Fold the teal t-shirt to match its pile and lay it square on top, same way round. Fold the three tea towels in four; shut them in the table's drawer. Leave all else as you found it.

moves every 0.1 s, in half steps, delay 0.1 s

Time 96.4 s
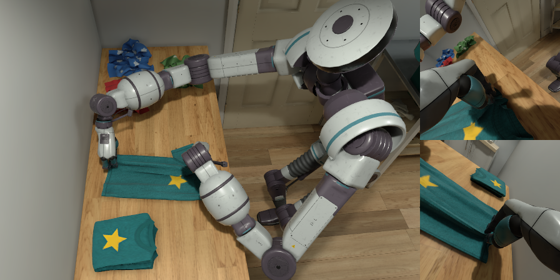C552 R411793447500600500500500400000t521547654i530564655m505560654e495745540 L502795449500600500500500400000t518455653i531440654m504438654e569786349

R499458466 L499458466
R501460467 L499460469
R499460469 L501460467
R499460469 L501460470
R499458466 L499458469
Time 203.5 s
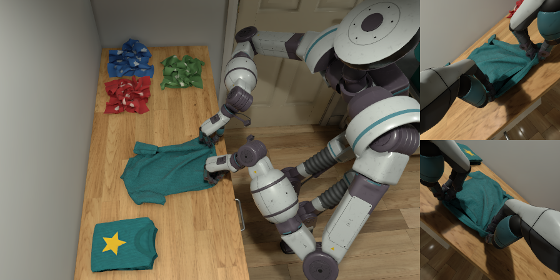C552 R511795478499600500405499468000t521546653i529563655m507561654e556750601 L516797435500600500600500492000t522450653i532437654m504441653e606789348

hold
Rt504531487i499479490m499492495 L503500500t504472487i497518491m502507496
R503500500t502513495i500500499m498505499 L504500501t502491495i498502497m501494499
R504500501t501491500i500516500m499518501 L506500499t500512500i499485500m500478502
R506500502t501483501i499522500m500524502 L504500501501502498500t501521502i500485500m500475502
R504500501t501478501i500522499m500521501 L504500501t501525502i499479500m501479501
R504500501t500488500i500512499m500510499 L504500501t500513501i500487500m501491499
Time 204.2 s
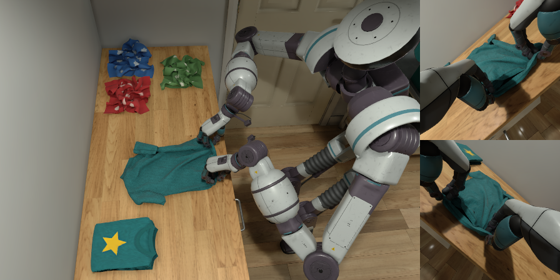C552 R512795478499600500405499468015t522541653i530576655m506577655e556750602 L517797435500600500600500491014t521458652i530425654m505422655e606789347

R504500501i500503500m500503499 L506500499t500504500i500494500m501498499
R504500501500498497500t500501500 L504500501
R504500501 L504500501t500499500
L504500501
R504500501 L504500501
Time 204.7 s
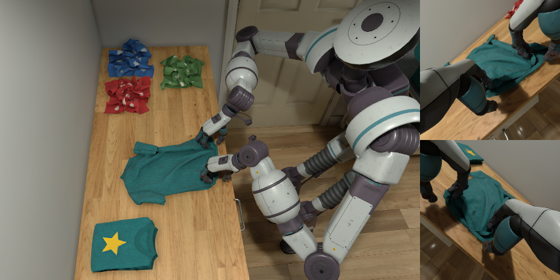C552 R513795479501600500405501467037t522529653i530587655m506587654e556750602 L518797436500600500600500491037t522471653i530414654m506414654e607789347

L504500501
R503500500 L504500501
hold
hold
hold
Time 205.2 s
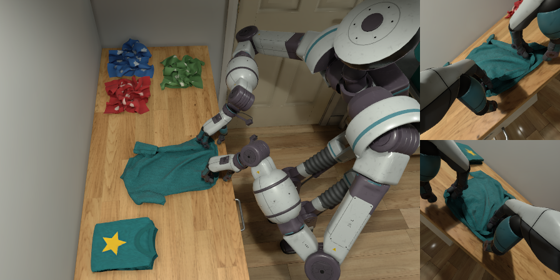C552 R513795479501600500405501467036t522530653i530586655m506587654e557750602 L519797436500600500600500491036t522470653i530414654m506414654e607789347

R502484501 L502486501
R503470500 L502472501
R504462501 L502462501
R503464500 L503462500
R502464501 L503462500
R499464502500498500500e487480503 L503464500500502500500
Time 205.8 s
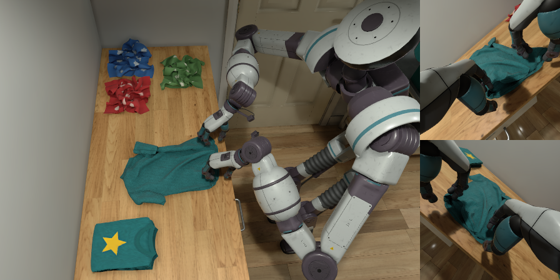C552 R514789479501600500405500467036t522530653i530586655m506587654e555748602 L520790436500600501600500491036t522470653i530414654m506414654e604788348

R478464511500490500500e495464516 L497466500500510500500
R456466523500482500500 L493466502500518500500
R441466532500478500500 L487468503500522500500
R438468532500478500500 L487468503500522500500
R439466531500478500500 L489468501500522500500
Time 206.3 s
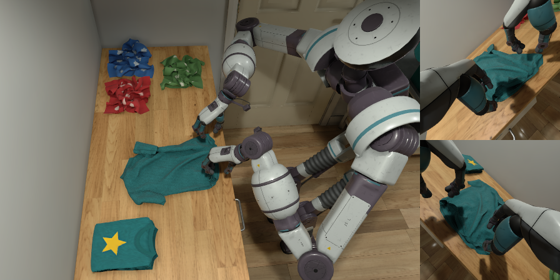C552 R507780483500600500409501458036t522530653i530586655m506587654e555739607 L519781436500600500598500480036t522470653i530414654m506414654e598784346

R441468529500476500500 L489468501500524500500
R441468529497476500500 L489468501500524500500
R439468531497478500500 L487468500500524500500
R439468531499478502500 L489468501500522500500
R441466529500476500500 L489470501501522498500
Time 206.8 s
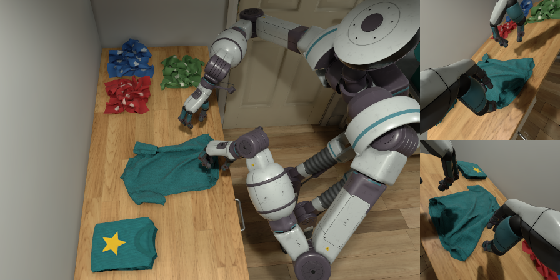C552 R493772489500600500419500441036t522530653i530586655m506587654e557730612 L516774437500600500593500462036t522470653i530414654m506414654e593779343

R441468529500476500500 L489468501501524498500
R439468531500478500500e492478501 L487468500500524500500
R439468531499478502500 L489468501500524500500
R441466529500478500500 L490470502500522500500
R442468528500476500500 L489468504500522500500
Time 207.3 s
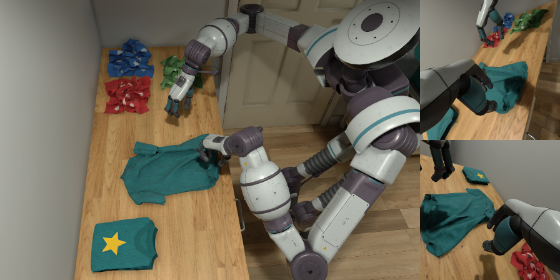C552 R476763498500600500434500425036t522530653i530586655m506587654e555725612 L513765437500600500582500442036t522470653i530414654m506414654e587773342

R441468529500476500500 L487468503500522500500
R439468531500478500500 L487468500501524498500
R445470527500480500500 L489470501501522498500
R465480518500486500500 L493480499500514500500
hold
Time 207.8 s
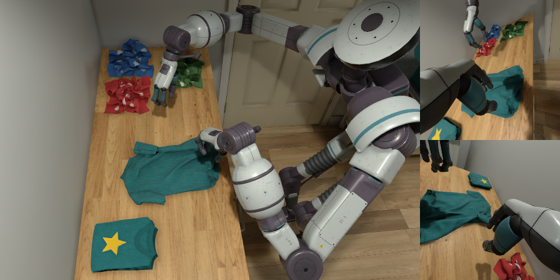C552 R461755505500600500451500413036t522530653i530586655m506587654e549724608 L510757437500600500568500427036t522470653i530414654m506414654e581767342

hold
hold
hold
R486516486500496500500t500501500i500498500m500499500 L495514529500508500500
R474530472500492500500t500502500m500499500 L490528557500516500500
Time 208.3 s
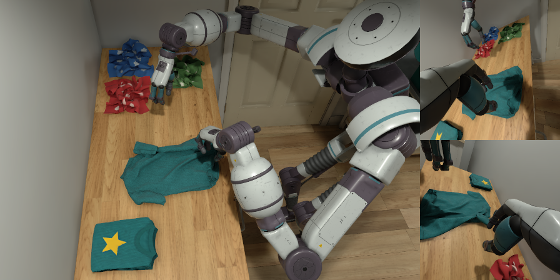C552 R460753506500600500453500412036t522530653i530586655m506587654e548724607 L510756437500600500567500425036t522470653i530414654m506414654e580767342

R466540462500490500500t501511498i500493498m500497499 L488538572501522498500
R465536464500490500500t500501500i500499500m500498500 L488538570501522498500
R469534462500490500500t500506499i500495499m500498500 L490536569502520501500
R470534463502490501500t499495501i500503501m500500501e469514462 L492534568502520501500
R470536463500490503500 L492534568500520500500
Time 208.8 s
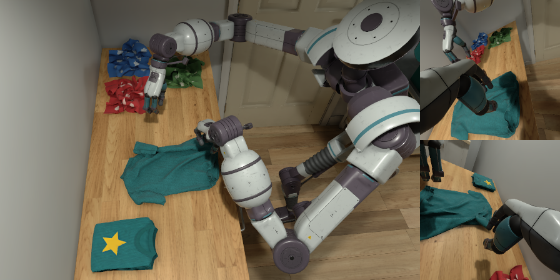C552 R452762498501600500460500408027t522535653i530582654m506584654e541730598 L507764454500600500553500415036t522470653i530414654m506414654e574770352

R468534464499490502500 L490534569500522500500
R468536464500490500500i500501500 L489536571502522501500
R468536464500490500500 L490536569502520501500
R469534462502490501500 L490536569502520501500
R469534462500490503500 L490534569502520501500
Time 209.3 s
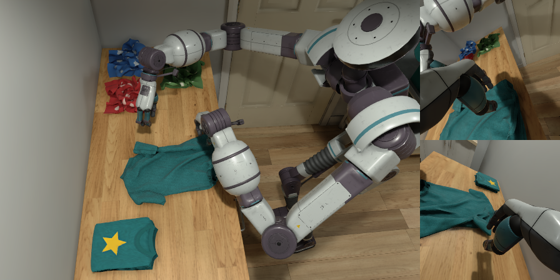C552 R444771488501600500469500405032t521532653i530584655m506584655e533734587 L505774471500600500537500407036t522470653i530414654m506414654e567773364

R468534464499490502500 L490534569500520500500
R469536465500490500500 L491534565500520500500
R477534471 L493534551
R486534476 L495532532503506500500
R491534480 L498532522
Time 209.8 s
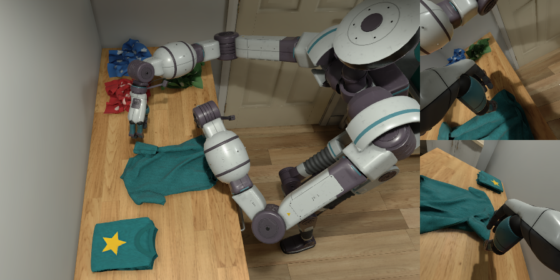C552 R437780479501600500477500403032t521532653i530584655m506584655e526739574 L503782488500600499521499402036t522470653i530414654m506414654e562775377

R491532480499500502500 L498530522502500501500
R491534480e494508482 L498532522
R491534482 L497532520
R494530488 L500530513
R499528494 L499526504
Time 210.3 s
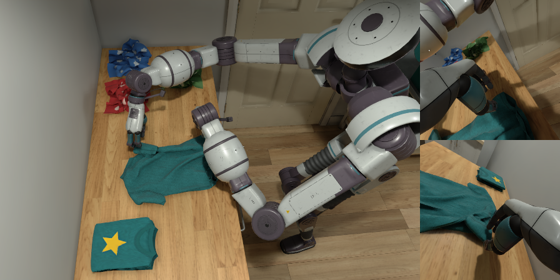C552 R434788474500600500477500403032t521531653i530584655m506584655e525741569 L502790493501600500520500402036t522470653i530414654m506414654e563778381

R500526500 L500524500
R502526501 L500522500
R500526500 L500524500
R499524502 L500522500
L500516500
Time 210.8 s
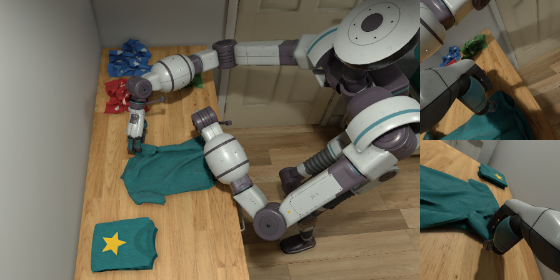C552 R434795474500600500477500403032t521531653i530584655m506584655e526745568 L502797494500600500520500402036t522470653i530414654m506414654e566780381

R500504500
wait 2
R500502500
hold
R500504500 L500502500
R500504500 L500504500
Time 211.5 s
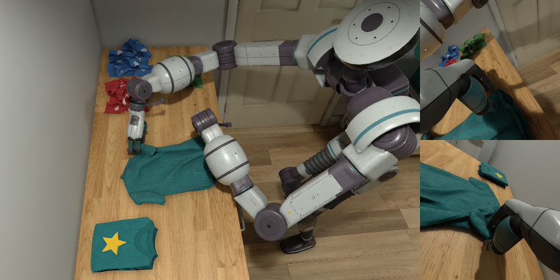C552 R434797474500600500477500403032t521531653i530584654m506584655e526745567 L502799494500600500521500402036t522470653i530414654m506414654e566781381

R500506500 L500506500
L500506500
R500504500 L500508500
R500504500 L500508500
R500506500
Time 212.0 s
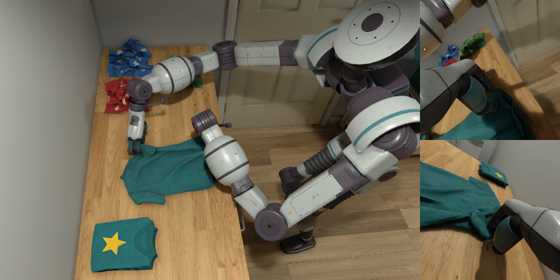C552 R434798474500600500477500403032t521531653i530584654m506584655e526746567 L502800494500600500521500402036t521470653i530414654m506414654e567781381

hold
Ri501501501
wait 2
Rt500501500i500500501 Li500499500
Rt500504500i500496500m500496500 Lt500497500i500503500m500503500
Rt500505500i500493500m500495500 Lt500496500i500504500m500504500
Rt500505500i500492499m500495500 Lt500496500m500504500
Rt500504500i500493499m500495500 Lt500495500i500504500m500504500
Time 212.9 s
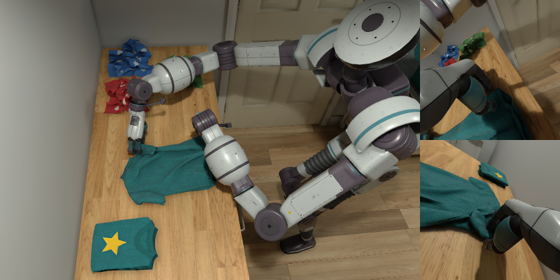C552 R434798473500600499477499403026t521535653i530580655m506581655e526746567 L502800494500600500521500402033t521469653i530416654m506416654e567781381

R500508503t500504500i500493500m500495500 Lt500495500i500504500m500504500
Rt500504500m500495500 Li500504500m500504500
Rt500504500i500495500m500495500 Lt501495500i500504500m500504500
Rt500504500i500493499m500495500 Lt501495500i500504500m500504500
Rt500505500i500493499m500494500 Lt501495500i500504500m500504500
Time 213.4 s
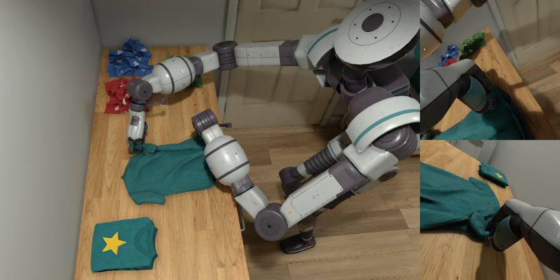C552 R434798473500600499477499403012t521540653i530572655m506574655e526746567 L502800494500600500521500402023t521465653i530422654m506422654e567781381

R499508502t500505500i500494500m500494500 Lt500494500i500504500m500504500
R499508502t500505500i500494500m500494500 Lt500494499i500504500m500504500
Rt500506500i500499500m500494500 Lt500494499i500504500m500504500
Rt500507499i499500499m500494499 Lt501494500i500504500m500504500
Rt500505499i499499499m500497499 Li500505500m500505500
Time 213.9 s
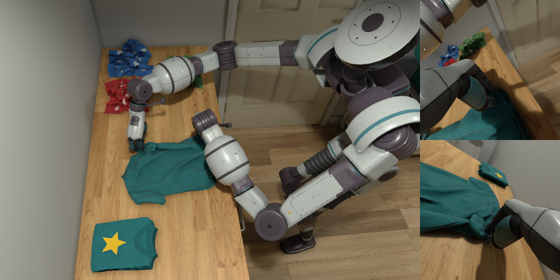C552 R434798473500600499477499403001t521544654i530566656m506566655e526746567 L502800494500600500521500402011t521459653i530427654m506428654e567781381

R499508502t502519494i499487495m501494497 Lt501496500i500505500m500505500
Rt504531488i499479491m501490494 Lt500494500i500505500m500505500
Rt505540482i499474488m501487493 Lt500494500i500505500m500505500
Lt500494500i500505500m500505500
Lt501496499i500503499m500501500
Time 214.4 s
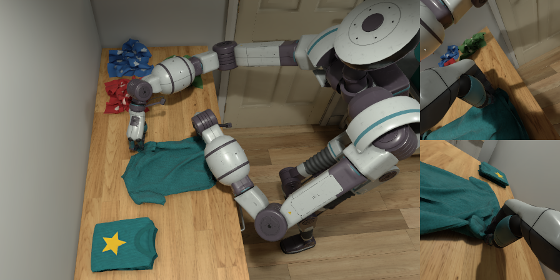C552 R434798473500600500477500403000t521544654i530563655m506562654e526746567 L502800494500600500521500402000t521454654i530434655m506436655e567781381

L497506500t502481494i499512496m500506498
R499510502 Lt504468487i499521491m501510495
L498508499t505459482i498525488m501513493
hold
R497508503
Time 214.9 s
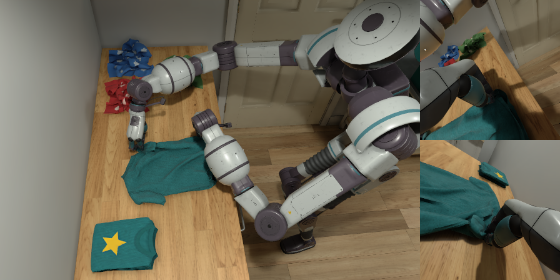C552 R434798473500600499477499403000t521545654i529564655m505561653e526746567 L502800494500600500521500402000t519453654i526437655m505439654e567781381

Li499525488m503511494
hold
hold
hold
hold
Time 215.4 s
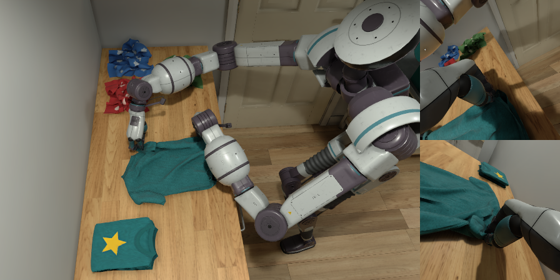C552 R434798473500600499477499403000t521545654i529564655m505561653e526746567 L502800494500600500520500402000t521451654i530437655m506440654e567781381

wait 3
R499510502
hold
R499508502
hold
hold
R498498506502496501500 L497498500
R497488507502494501500 L496490502
R494480508501494498500 L497484503
R493476505501494498500 L497480503
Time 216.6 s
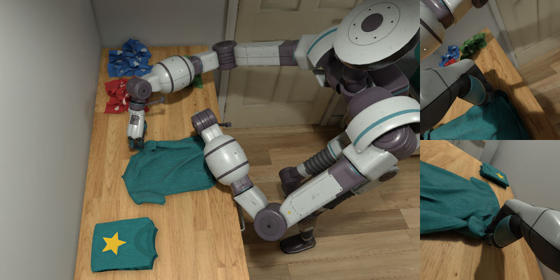C552 R434796474499600500479500402000t521545654i529564655m505561653e526745567 L502798494500600500521500402000t521451654i530437655m506439654e566781381

R495472503500494500500 L497478503
R496472505500494500500 L497478503
R496474505500494500500 L499480504
R495476506500492500500 L497480503
R492480514500492500500 L497482507
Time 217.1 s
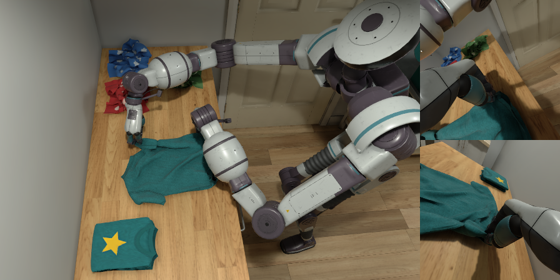C552 R432790476500600500485500401000t521546654i529564655m505561653e524743566 L501793495500600500521500402000t521451654i530437655m506439654e564779382

R487484523501492498500 L496484512
R484486526501492498500 L495488516
R484486526500492500500 L493490515
R486486527500492500500 L493490515
R486486527500492500500 L495488516
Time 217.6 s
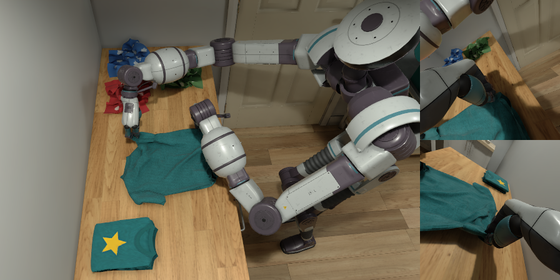C552 R429786481500600500492500400000t521546654i529564655m505561653e522740565 L500790498500600500521500402000t521451654i530437655m506439654e561777385

R484486526500492500500 L495488516
R484486526500492500500 L495488516
R485486529503492500500 L493488515
R485486529503492500500e491478495 L495488516
R486486527500492500500 L495488516
